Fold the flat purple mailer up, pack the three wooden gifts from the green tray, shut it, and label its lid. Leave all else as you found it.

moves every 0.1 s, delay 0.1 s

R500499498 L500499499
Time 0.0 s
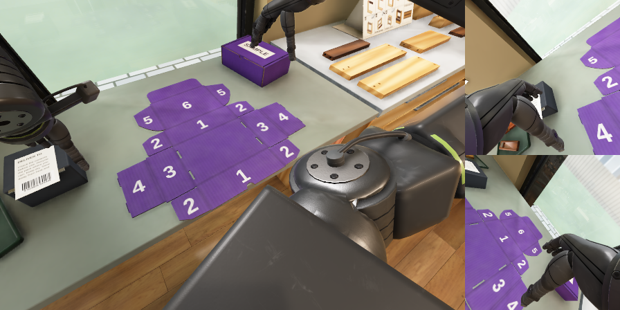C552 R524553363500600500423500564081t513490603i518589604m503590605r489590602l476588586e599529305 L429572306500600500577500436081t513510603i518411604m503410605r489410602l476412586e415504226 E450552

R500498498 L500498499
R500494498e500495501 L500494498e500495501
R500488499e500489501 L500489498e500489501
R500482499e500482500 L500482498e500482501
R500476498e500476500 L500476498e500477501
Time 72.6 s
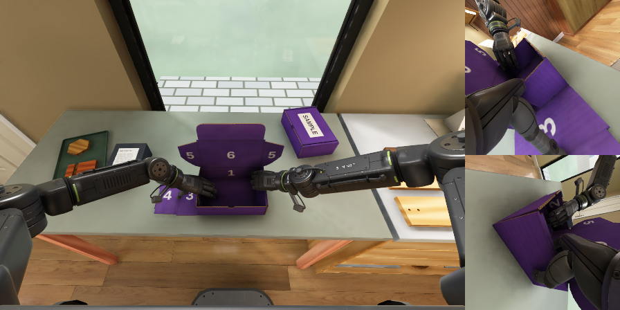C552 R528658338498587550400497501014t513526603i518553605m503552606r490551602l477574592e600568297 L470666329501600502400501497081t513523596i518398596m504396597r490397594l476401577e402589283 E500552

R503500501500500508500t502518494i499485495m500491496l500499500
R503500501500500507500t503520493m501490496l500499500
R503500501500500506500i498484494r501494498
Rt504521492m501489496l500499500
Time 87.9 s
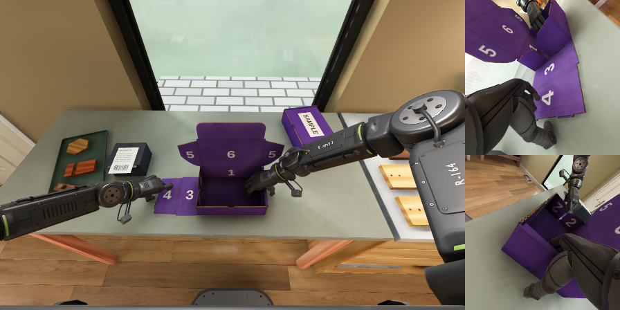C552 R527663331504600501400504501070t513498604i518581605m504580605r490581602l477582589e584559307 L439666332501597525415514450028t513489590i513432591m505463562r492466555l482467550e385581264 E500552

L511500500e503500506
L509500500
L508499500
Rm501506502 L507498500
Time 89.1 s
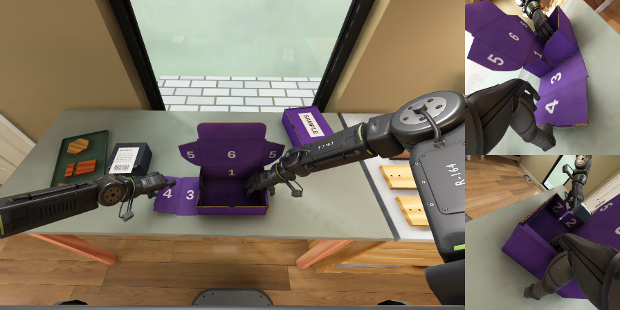C552 R528663331504600501400504501070t512498604i518581605m503580605r490581602l477582589e585559307 L443659333504597525415517450030t512490591i513432591m505463562r492466555l482467550e384577264 E500552

L519457500500500486500
L522457500499500485500t503499498
L527458500498500485500t502501499
L531460500497501486500t501502500
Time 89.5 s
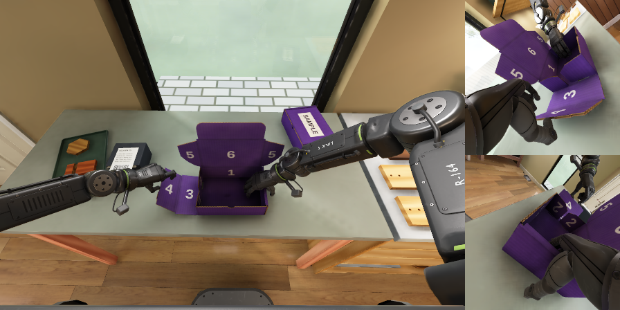C552 R527663331504600501400504501070t512498604i518581605m503581605r490581602l477582589e584559307 L448646333518595525418528450024t515485589i513432591m505463562r492466555l482467550e381575261 E500552

L529468500497502488500t500503500
L521479500t499503500
Lt499503500
Lt499503500
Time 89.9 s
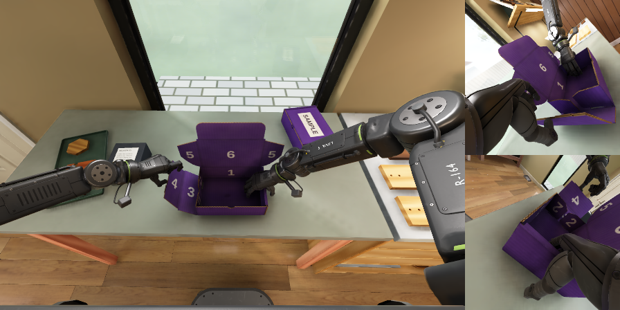C552 R527663331504600501400504501071t512498604i518581605m503581605r490581602l477582589e584559307 L456636333531593521422537450026t515487590i513432591m505463562r492466555l482467550e381574261 E500552

Lt499503500
hold
Rm500507502 Lt499501499
hold
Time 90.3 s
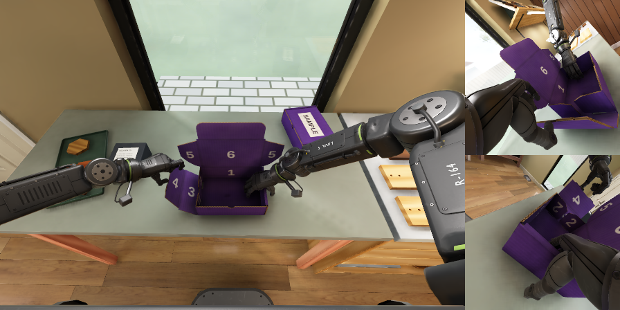C552 R527663331504600501400504501070t512498604i518581605m503581605r490581602l477582589e584559307 L458635333532592521422538450029t514490591i513432591m505463562r492466555l482467550e381574261 E500552

L514495501494503497500t499500499
L539485503485509492500e515507529
L559482504482512490500e524510542
Rm501507501 L567487504486509493500
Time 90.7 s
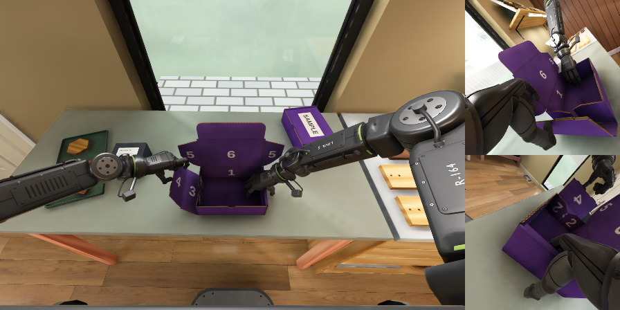C552 R527663331504600501400504501070t512498604i518581605m503580606r490581602l477582589e584559307 L464632333537592512422538451029t512489591i513432591m505463562r492466555l482467550e383575264 E500552

L565498502
L560510500497502499500
Rm500507501 L552520499499501502500
L544528499500500507500t501500499e533498539
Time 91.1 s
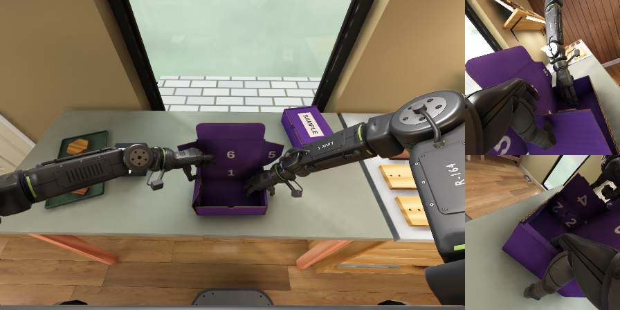C552 R527663331504600501400504501071t512498604i518581605m504581605r490581602l477582589e584559307 L484632333541591500420536452029t512489590i513432591m505463562r492466555l482467550e391578277 E500552

L534534499500500513500e534492539
L526539499500501518500e534498533
L513529500501500517500e523500521
L499505501t501501500e506494508
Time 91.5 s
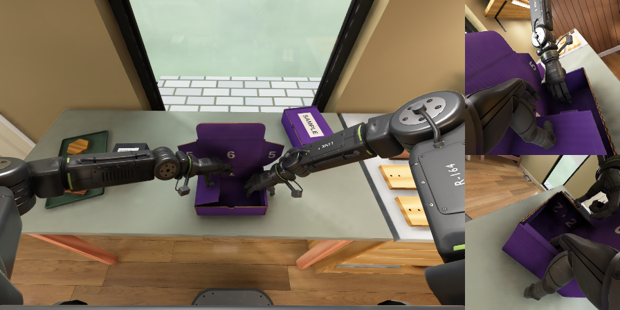C552 R527663331504600501400504501071t512498604i518581605m504581605r490581602l477582589e584559307 L494643333529596499415525453028t513488590i513432591m505463562r492466555l482467550e401578289 E500552

L483480501501499503500
L470462500500499498500
Rm500505502 L458459499500500494500
L448465499500500492500
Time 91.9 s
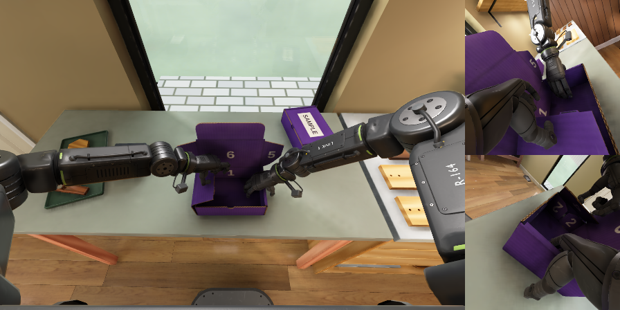C552 R527663331504600501400504501071t512498604i518581605m503582605r490581602l477582589e584559307 L489638333524597500415521452029t514489590i513432591m505463562r492466555l482467550e400574290 E500552

L440474499500500490500
L435481499500500489500
L433487500501501489500t499500500
L432492500502504489500
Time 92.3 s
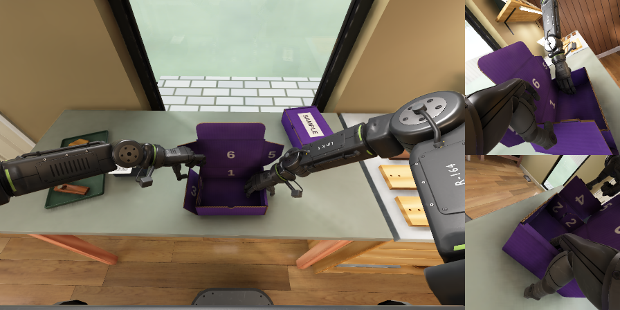C552 R527663331504600501400504501070t512498604i518581605m503581605r490581602l477582589e584559307 L471630333533594500417529452029t514489591i513432591m505463562r492466555l482467550e388570277 E500552

L438502500504508489500
L449514501507512489500
L462524502510515489500
L472530502511518490500
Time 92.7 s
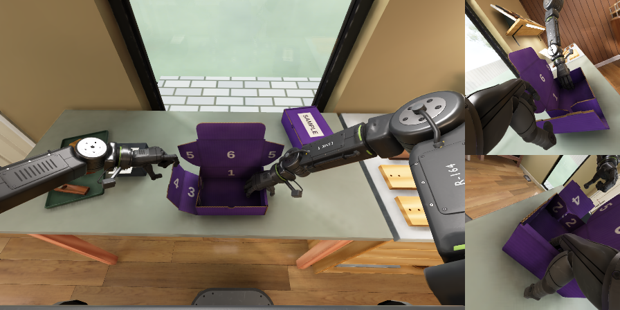C552 R527663331504600501400504501070t512498604i518581605m503581605r490581602l477582589e584559307 L453631333543590500417540461029t513489590i513432591m505463562r492466555l482467550e383574265 E500552

L477533502512519491500
L480534501512519492500e523536512
L483532501511517492500e525535513
L486527500509514494500
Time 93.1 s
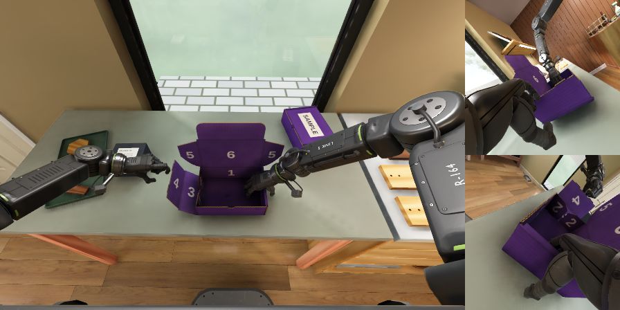C552 R527663331504600501400504501070t512498604i518581605m503581605r490581602l477582589e584559307 L445641334553585502416552484029t513489590i513432591m505463562r492466555l482467550e387584267 E500552

L490520500506510496500
L495511499504506498500
hold
hold
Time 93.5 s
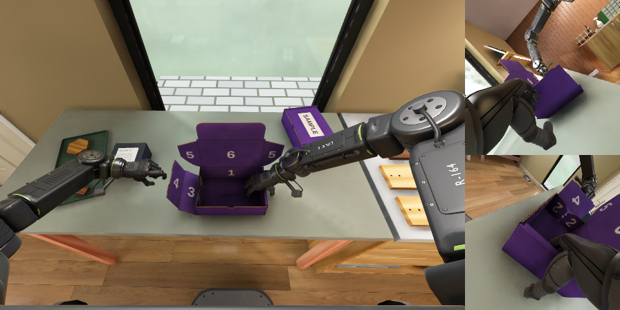C552 R527663331504600501400504501070t512498604i518581605m503581605r490581602l477582589e584559307 L442647334557582502418557497029t513489590i513432591m505463562r492466555l482467550e393591270 E500552

hold
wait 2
Lt501501503i500498505m500500504r500500501
Lt503507509i501491511m499499517r500502510l501501503
Rm500507501 L500500500t501514512i502484512m498481535r499493531l501500521
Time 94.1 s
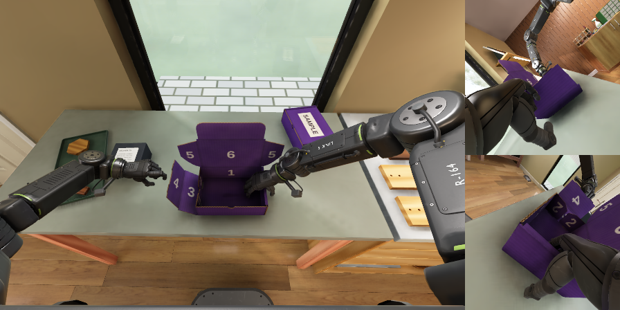C552 R527663331504600501400504501070t512498604i518581605m503581605r490581602l477582589e584559307 L442647334557582502418557498030t513490592i513430594m505464565r492467556l482467550e394591270 E500552

Lt499518509i503485508m498454537r497463545l498480538
Lt499514504i504489502m499455524r498448535l493451533
Lm500469509r499455515l494447514
Lt499503500m500484501r500476501l496466499
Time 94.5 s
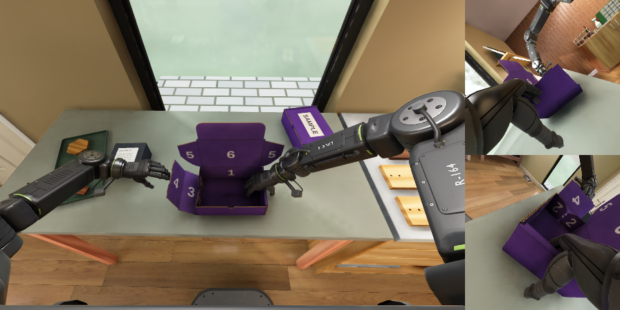C552 R527663331504600501400504501071t512498604i518581605m503581605r490581602l477582589e584559307 L442647334557582502418557498079t514509603i516412604m503422605r489428604l478437592e394591270 E500552

Rm500506501 Lm500492500r500488498l500485495
hold
hold
L508499500t500499500i500503501m500500499r500501500l500501501
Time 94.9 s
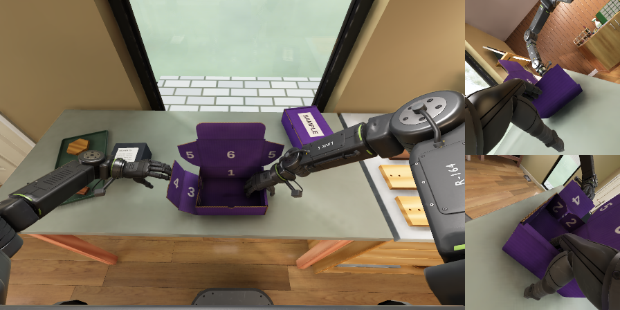C552 R527663331504600501400504501070t512498604i518581605m503581605r490581602l477582589e584559307 L442647334557582502418557498081t512511603i517411604m503411606r489410602l477413586e394591270 E500552

L518497500t500495501i500509501m500504499r500505500l500504502
L537491500t500494501m500504500r500505500
L554485500t500492501i500506500m500506500r500505500
L561485500500500502500t500493500i500505500m500506500r500505500e505500508
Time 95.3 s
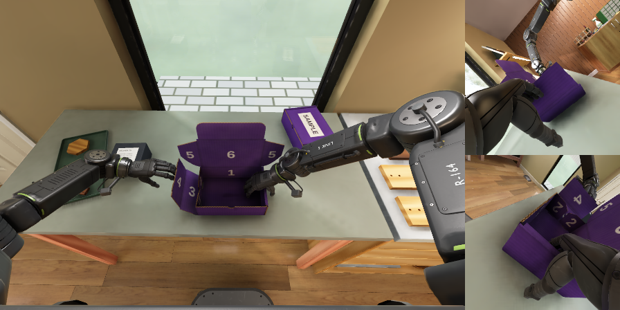C552 R527663331504600501400504501070t512498604i518581605m503581605r490581602l477582589e584559307 L449646334557582502418557498076t513505604i517420605m503415605r489415602l477417588e394592270 E500552

L561490500500500504500t500495500i500506500m500505500r500505500e508500511
Rm500506502 L556499500500500506500t500495500i500506500m500505500r500505500l500497498e511502515
L551507499500500508500t500494500i500506500m500505500r500505500e514503516
L541511499500500513500t500494500i500506500m500505500r500505500l500497498
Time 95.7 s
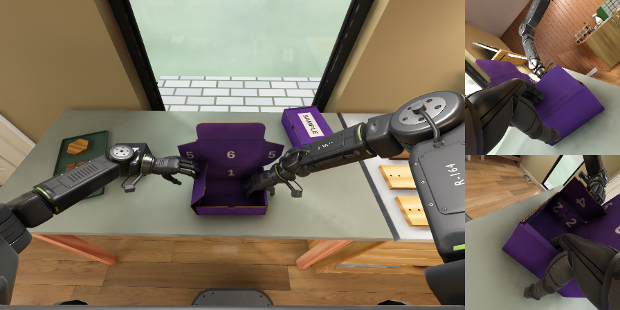C552 R527663331504600501400504501070t512498604i518581605m503581605r490581602l477582589e584559307 L468644334553585501415553498062t513498604i517426605m503422605r489421602l477416588e396592273 E500552

L529513499500500518500t500495500i500506500m500505500r500505500
L519513500504498520500t500495500i500505500m500505500r500505500
L513512501509497519500t500495500i500505500m500505500r500505500
L509510501513496516500t500496500i500505500m500505500r500505500
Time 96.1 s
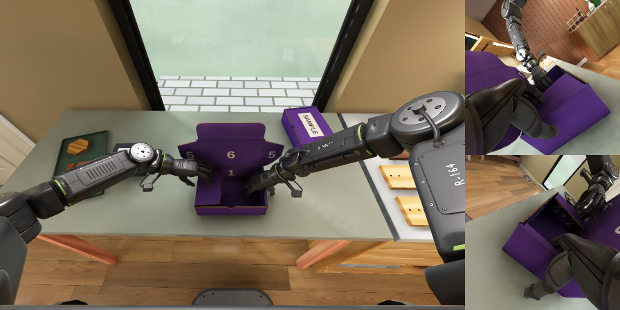C552 R527663331504600501400504501070t512498604i518581605m503581605r490581602l477582589e584559307 L476648334537593503407537497048t513492604i517434605m503428605r490427602l477414586e399590278 E500552

L506507501515495513500t500496500i500505500m500505500r500505500
L505507501515496511500t500496500i500499500m500505500r500505500
L504508501515496510500m500505500r500505500
L502510502515497510500t500502500m500504500r500505500
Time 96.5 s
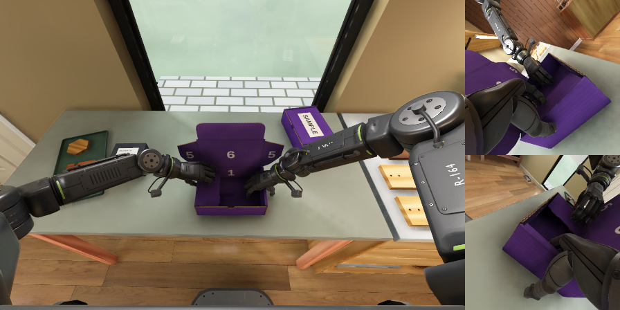C552 R527663331504600501400504501070t512498604i518581605m503581605r490581602l477582589e584559307 L478651335522596519403523497040t513488604i517436605m503434605r490433602l477414586e398587280 E500552

L501513502516497511500m500504500r500505500e500489508
L500514502516498511500t499500500m500499500r500505500l500506503
L499513501516499511500t500492499i500504500m500501500l500514506
L497512501516499510500
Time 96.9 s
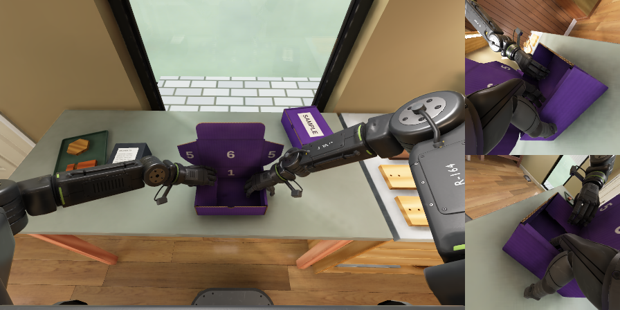C552 R527663331504600501400504501071t512498604i518581605m503581605r490581602l477582589e584559307 L478654336510593535401511497041t512489604i517435605m503436605r490440602l477417588e397584282 E500552

Rm501505502 L496511501515499510500t501493499m500502500
L495509502511499509500t501494500i500503500m500502500r500502500
L494507502506499508500t501494500i500504500m500503500
L494505502503500507500t500494500i500506500m500503500r500503500
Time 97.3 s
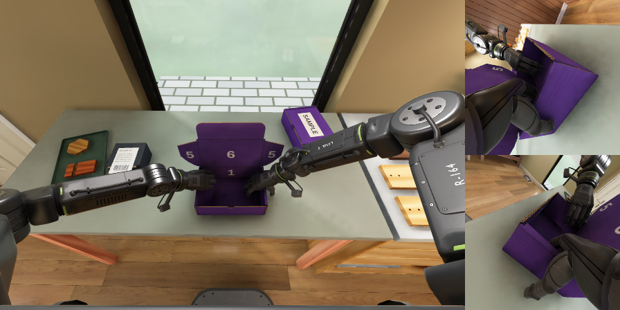C552 R527663331504600501400504501070t512498604i518581605m503581605r490581602l477582589e584559307 L477657337500587549400502498031t513482604i517438605m503439605r490441602l477428592e397587279 E500552

L494504502501500505500t500493499i500507499m500504499r500503500
L494504501t500492499i500508499m500504500r500503500
Rm501505501 L494503501t500492498i500509498m500504499r500503500
Lt501492498i500509498m500504499r500503500
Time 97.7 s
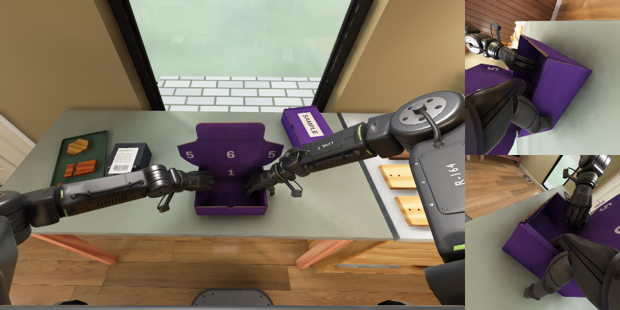C552 R527663331504600501400504501071t512498604i518581605m503581605r490581602l477582589e584559307 L475658337497587550400497498021t513476603i518442605m503443605r490445602l477428592e397588279 E500552

Lt501491498i499512498m500505499
Lt501490497i499513497m500506499r500503499
L495502501500499499500t501489497
L495502501500499497500t501488496i500513496
Rm500503502 L495502502500499496500t501487496
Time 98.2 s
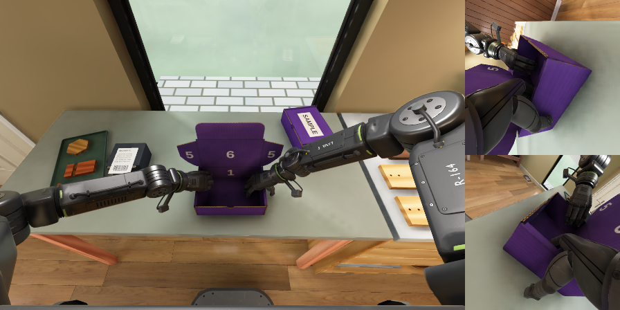C552 R527663331504600501400504501071t512498604i518581605m504582605r490581602l477582589e583559307 L475657337497586550400498498019t513475603i517442605m503444605r489447602l477428592e397588278 E500552

L495502501500500495500t502486495i500514496m501506498
L495502501500500494500t502485495
Rm501502502 L495502501499500493500t502484494i499515495m500507497r500503499
L495501501499499492500t502483494
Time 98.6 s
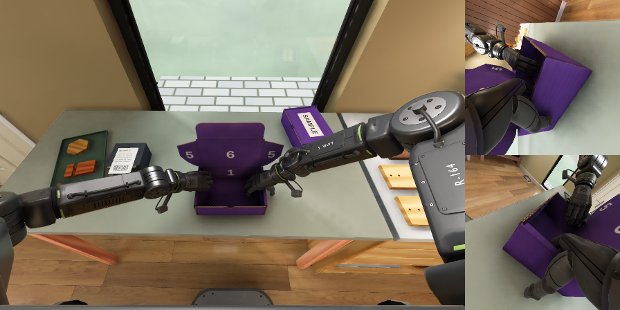C552 R527663331504600501400504501071t512498604i518581605m503582605r490581602l477582589e584559307 L475657337502586550400503498018t513474603i518443605m504444605r489446602l477428592e396587278 E500552

L495501501500499493500
L496501501500499494500t503481493i499518495m501509497r501504499
L496500501500499496500
Lt504479492i500519494m501511496r501505498
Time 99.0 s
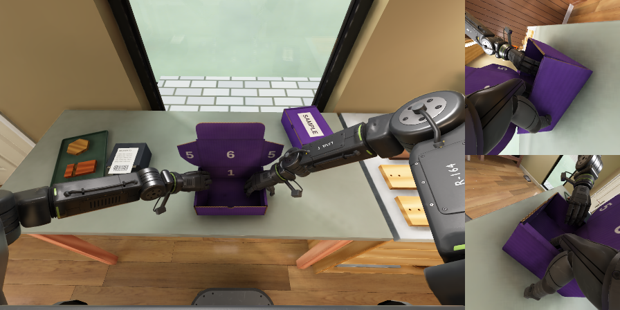C552 R527663331503600501400503501071t512498604i518581605m504581605r490581602l477582589e584559307 L474658337509586550401511498017t512473603i517443605m503444605r489446602l477428592e395586278 E500552

Lt504477491i500520493m500512496r500506498l500501500
Lt504476490i499521492m500512495
L497501501
L497501501500500500500t505474489i498522492m500513495l500501500
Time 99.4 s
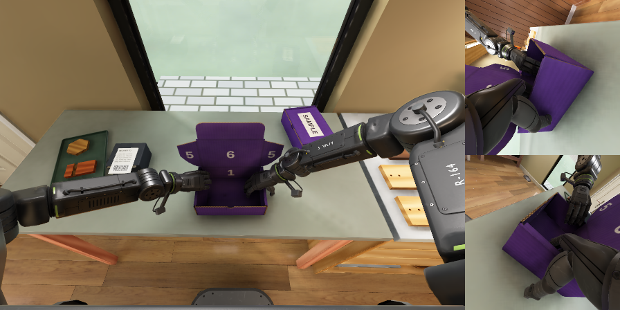C552 R527663331503600501400503501071t512498604i518581605m504582605r490581602l477582589e584559307 L474657337510586550401513498016t512473603i518444605m504444605r489446602l477429592e395585278 E500552

Rm500502501
Lt506472487i500523490m500513494r501506498
hold
Rm500501502 Lt506471486i499524490m501514494r501507498l500501500
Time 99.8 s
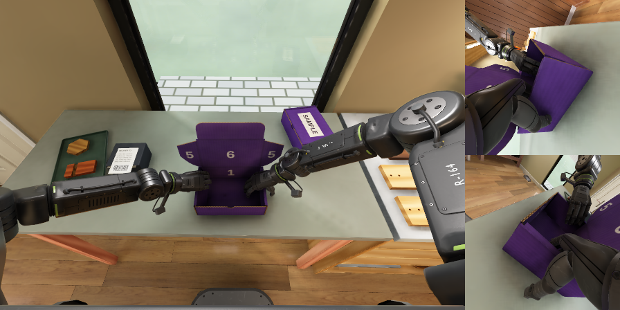C552 R527663331504600501400504501071t512498604i518581605m503582605r490581602l477582589e584559307 L474657337511586550401513498016t512473603i519444606m503445605r490446602l477430592e395584279 E500552

L497501501500499498500t505469485
L497501500500499496500t505468484i494524489
L497503498499500495500t503466482i490524488l500501500
L497502498500500495500t504465481i492525488m499513494
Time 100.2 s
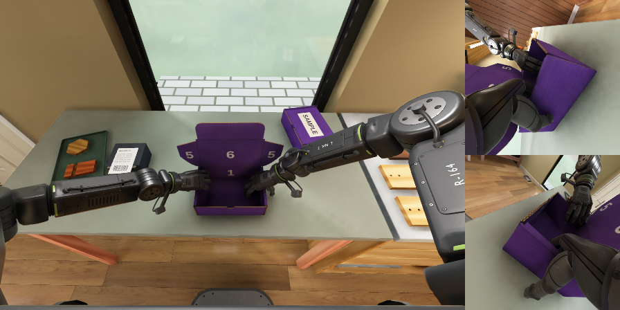C552 R527663331504600501400504501071t512498604i518581605m503582605r490581602l477582589e583559307 L474657337513586550401516497015t514474604i522445605m505446605r490447602l477431592e395584279 E500552

Rm501501503 L497502500500500496500
R501507498 Lt507465481m500515493r501508497l500501500
hold
hold
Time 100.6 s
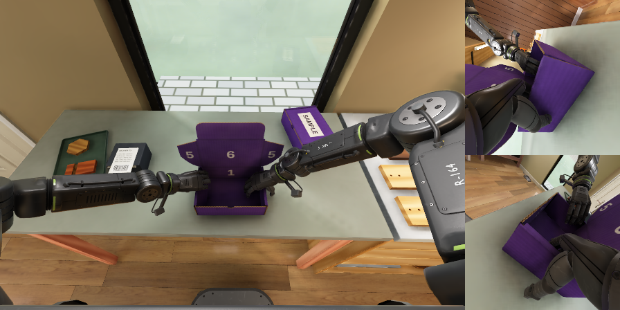C552 R527663331504600501400504501070t512498604i518581605m503581605r490581602l477582589e584559307 L474657337517585550402520498015t512473603i518445605m503445605r490446602l477432592e395580282 E500552

hold
hold
L499500500499499498500
L499500500499499496500
L499500500500499494500
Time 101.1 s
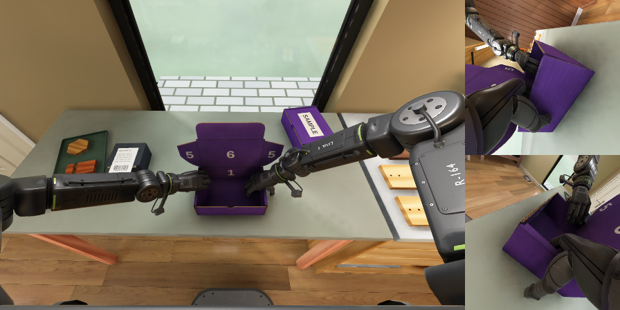C552 R527663331503600501400503501070t512498604i518581605m503581606r490581602l477582589e584559307 L474657337517585550402520498015t512473603i518445605m504445605r490446602l477432592e395579283 E500552

Rm501501501 L498500500500499494500e506486513
L499500500500499495500
hold
Lm500516492l500501500
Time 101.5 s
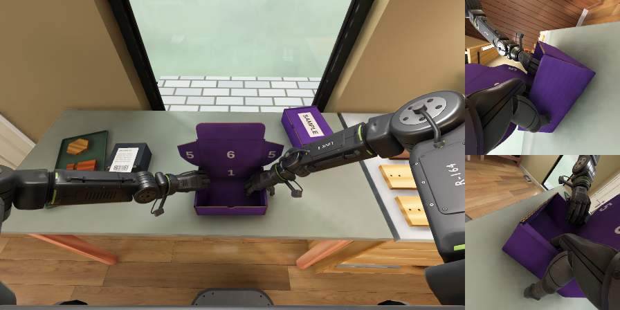C552 R527663331504600501400504501070t512498604i518581605m503581605r490581602l477582589e584559307 L474657337521584550403526498014t512472603i518446605m504446605r490445602l477432592e397575286 E500552

hold
L500500500500500499500
Rm500501502
hold
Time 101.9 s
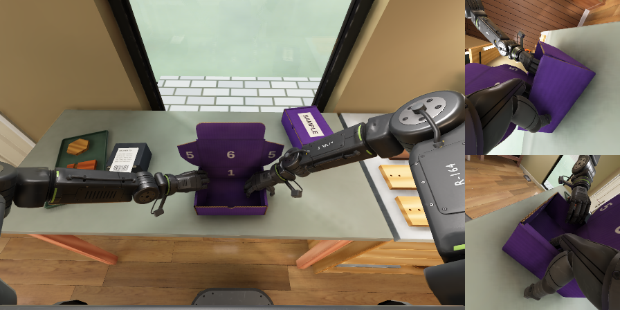C552 R527663331504600501400504501070t512498604i518581605m503581605r490581602l477582589e584559307 L474657337522584550404526497013t511472603i518447605m502446605r490446602l477433592e397575286 E500552

hold
L500499501500500497500
L500499500500500495500
L500499500500499494500
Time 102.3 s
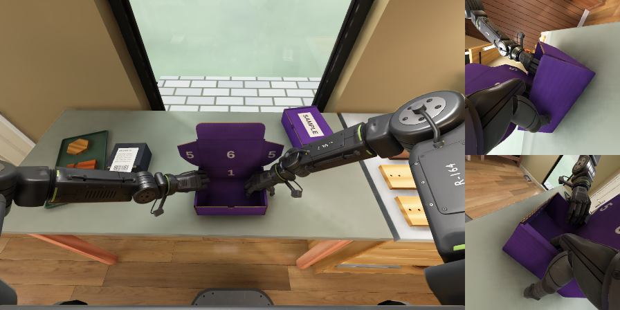C552 R527663331504600501400504501070t512498604i518581605m503581605r490581602l477582589e584559307 L474657337522584550404527498013t512472603i518447605m502446605r490446602l477433592e398574287 E500552

L500499500500499493500t509467482l500501500
hold
Lt508467481i499518491m502513493r500508497
hold
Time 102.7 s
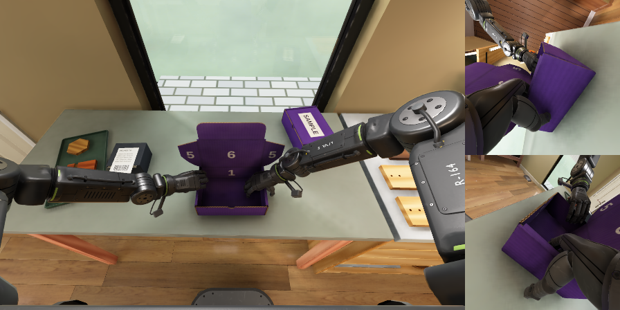C552 R527663331504600501400504501070t512498604i518581605m503580605r490581602l477582589e584559307 L474657337527582550405532497004t513469602i518454603m502451603r490448602l477434592e399574288 E500552

hold
Rm501503502
Rm501503503
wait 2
Rm501504502 L503500500500500502500t507472486i499514493m497510495
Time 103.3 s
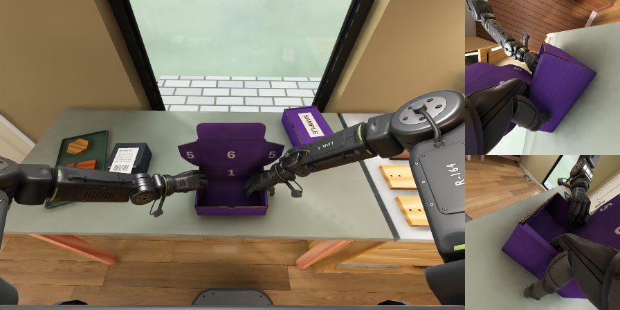C552 R527663331504600501400504501070t512498604i518581605m504580606r490581602l477582589e584559307 L474657337527582550406533497004t513470603i517454603m507452603r490448602l477434592e399574288 E500552

L503502500500500506500t507479491i499510495m497508496r501506498
L504504500500500510500t506483494i498508497m498507497
L506506500500500514500t505486495i498507497m500506497r500505498
Rm501504501 L505508500500501516500t505487496i500504498r500504499
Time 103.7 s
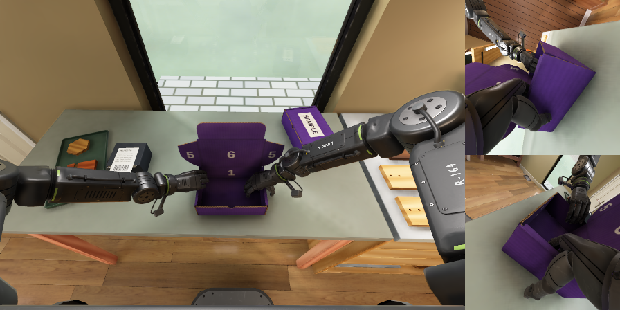C552 R527663331504600501400504501070t512498604i518581605m503580606r490581602l477582589e584559307 L475657337521584550404526497005t513471603i517455603m503452603r490449601l477434592e398574287 E500552

Rm501505501 L502511501500501517500t504488496i500502499m501504498r500502499
L500513502500500513500t505488497m501502499r500501500l500499500e504538476
L500516502t502487496i500501500m500500501r500499501e506525487
L500516501500499504500t502488497e505515494
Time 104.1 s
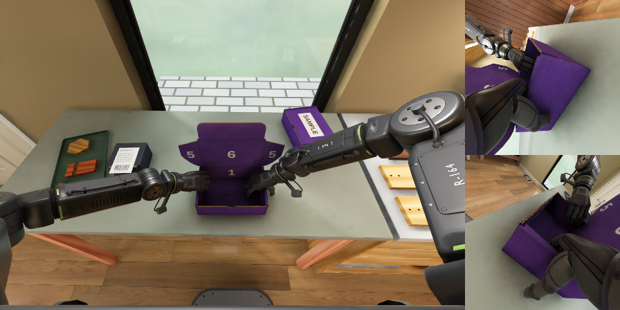C552 R527663331504600501400504501070t512498604i518581605m503580605r490581602l477582589e584559308 L475659338508586550401511498005t512471603i517454603m504453603r490451601l477434592e396587278 E500552

L500515501t502489497
L500512500t504490497l500499500
L501512500t504491498
Rm502505501
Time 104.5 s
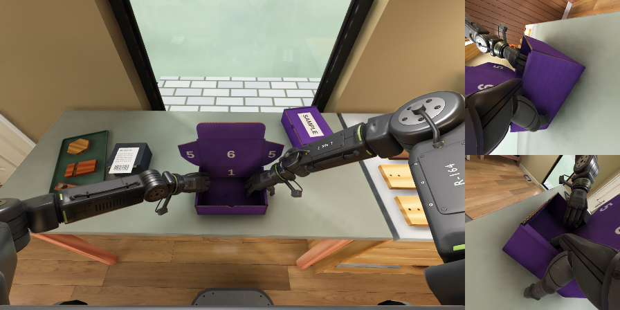C552 R527663331504600501400504501070t512498604i518581605m503581605r490581602l477582589e584559308 L474661338506586551400509497005t510470603i517453604m503452604r490450602l476433592e397590277 E500552

hold
Ll500499500
hold
L500510501i500502500
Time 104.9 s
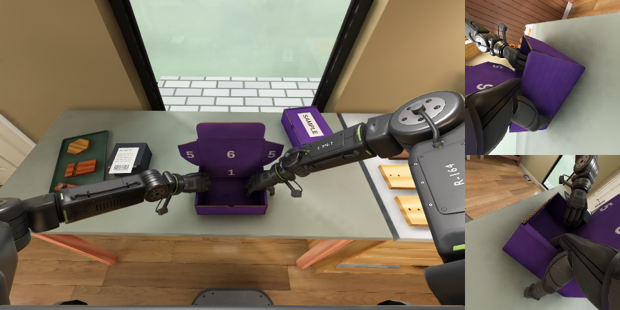C552 R527663331504600501400504501071t512498604i518581605m503581605r490581602l477582589e584559308 L474661338506586550400509497006t510471603i517454604m503452604r490450602l476432592e397590277 E500552

Ll501499500
Rm503504502
Li500502499
Lt504486495i500504498r500501500l500499500
Re499507500 Lt506474488i499511495m501506498r500503499
Re503510498 Lt509464477i499517490m501509495r500505498l500501500
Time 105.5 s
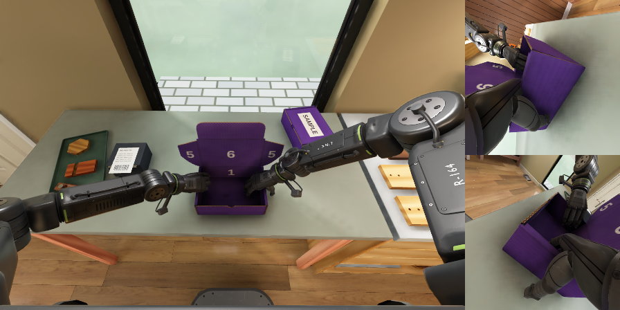C552 R527663332504600501400504502070t512498604i518581605m503581605r490581602l477582589e584559308 L474661338506586550400509497005t510471603i517454604m503452604r490450602l477431592e397590277 E500552

Re508514495 Lt509464477l500501500
Re509516494 Lt509464477i500518490m500510495
Re511519492 Lt509464477i499518491l500501500
Re511521491
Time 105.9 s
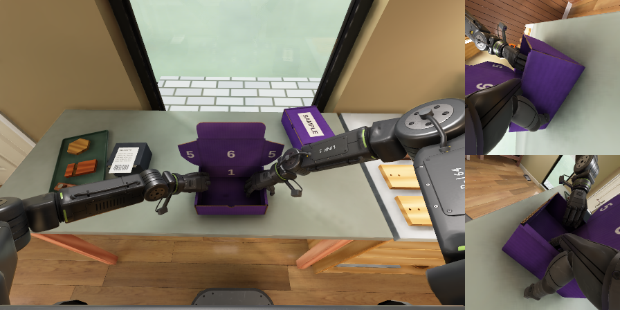C552 R527663331504600501400504501070t512498604i518581605m503580605r490581602l477582589e587562306 L474661338506587550400509497003t510469602i517454603m503453604r490451601l477431592e397590277 E500552

R501508498e513524488
Re513529486
Re514532483
Rm503506501e514535480
